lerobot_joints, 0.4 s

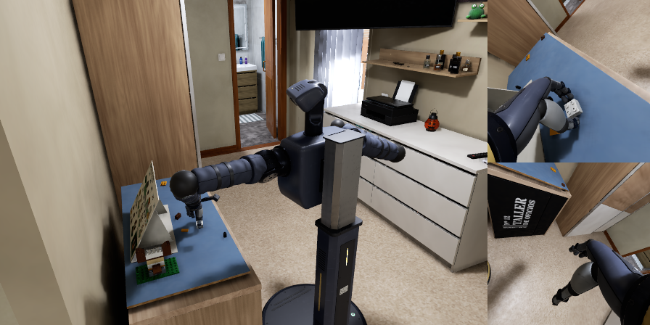R joints -21 66 29 133 77 -73 0, 388 -333 933, 0 0 -100, 86 50 0, 96, tips 15 -12 123, 21 106 124, 4 106 125, -13 107 122, -28 104 102. L joints 38 100 -76 122 61 -18 18, 370 399 800, 0 0 -100, -93 37 0, 42, tips 15 -17 125, 24 -74 125, 6 -74 125, -10 -40 66, -21 -39 59. Torso joints 650. Base. Camera -902 869 1681, 80 -45 -40, -51 -86 -5
{"right_j1.pos": -20.6, "right_j2.pos": 66.0, "right_j3.pos": 29.1, "right_j4.pos": 132.8, "right_j5.pos": 77.4, "right_j6.pos": -72.6, "right_j7.pos": 0.3, "right_grip.pos": 100, "right_thumb_x.pos": 15.0, "right_thumb_y.pos": -12.1, "right_thumb_z.pos": 123.0, "right_index_x.pos": 21.1, "right_index_y.pos": 105.7, "right_index_z.pos": 124.2, "right_middle_x.pos": 4.0, "right_middle_y.pos": 106.4, "right_middle_z.pos": 125.3, "right_ring_x.pos": -12.5, "right_ring_y.pos": 106.7, "right_ring_z.pos": 121.6, "right_little_x.pos": -28.2, "right_little_y.pos": 104.4, "right_little_z.pos": 102.2, "left_j1.pos": 37.7, "left_j2.pos": 99.6, "left_j3.pos": -76.0, "left_j4.pos": 122.2, "left_j5.pos": 60.9, "left_j6.pos": -18.0, "left_j7.pos": 18.5, "left_grip.pos": 44, "left_thumb_x.pos": 14.9, "left_thumb_y.pos": -17.1, "left_thumb_z.pos": 124.8, "left_index_x.pos": 23.9, "left_index_y.pos": -74.1, "left_index_z.pos": 125.5, "left_middle_x.pos": 6.1, "left_middle_y.pos": -73.8, "left_middle_z.pos": 125.5, "left_ring_x.pos": -10.1, "left_ring_y.pos": -40.3, "left_ring_z.pos": 66.2, "left_little_x.pos": -21.0, "left_little_y.pos": -38.8, "left_little_z.pos": 59.3, "t1.pos": 650.2, "forward.pos": 0.0, "left.pos": 0.0, "turn_left.pos": 0.0}

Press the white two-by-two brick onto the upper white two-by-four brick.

{"right_j1.pos": -20.7, "right_j2.pos": 66.0, "right_j3.pos": 29.2, "right_j4.pos": 132.8, "right_j5.pos": 77.4, "right_j6.pos": -72.6, "right_j7.pos": 0.3, "right_grip.pos": 100, "right_thumb_x.pos": 14.9, "right_thumb_y.pos": -12.0, "right_thumb_z.pos": 123.1, "right_index_x.pos": 21.1, "right_index_y.pos": 105.6, "right_index_z.pos": 124.2, "right_middle_x.pos": 3.9, "right_middle_y.pos": 106.3, "right_middle_z.pos": 125.3, "right_ring_x.pos": -12.6, "right_ring_y.pos": 106.7, "right_ring_z.pos": 121.6, "right_little_x.pos": -28.2, "right_little_y.pos": 104.3, "right_little_z.pos": 102.2, "left_j1.pos": 37.7, "left_j2.pos": 99.4, "left_j3.pos": -76.3, "left_j4.pos": 122.1, "left_j5.pos": 60.2, "left_j6.pos": -17.8, "left_j7.pos": 19.0, "left_grip.pos": 27, "left_thumb_x.pos": 15.0, "left_thumb_y.pos": -25.8, "left_thumb_z.pos": 124.9, "left_index_x.pos": 23.9, "left_index_y.pos": -66.1, "left_index_z.pos": 125.5, "left_middle_x.pos": 6.1, "left_middle_y.pos": -65.7, "left_middle_z.pos": 125.5, "left_ring_x.pos": -10.1, "left_ring_y.pos": -40.3, "left_ring_z.pos": 65.4, "left_little_x.pos": -20.7, "left_little_y.pos": -38.8, "left_little_z.pos": 59.5, "t1.pos": 650.2, "forward.pos": 0.0, "left.pos": 0.0, "turn_left.pos": 0.0}
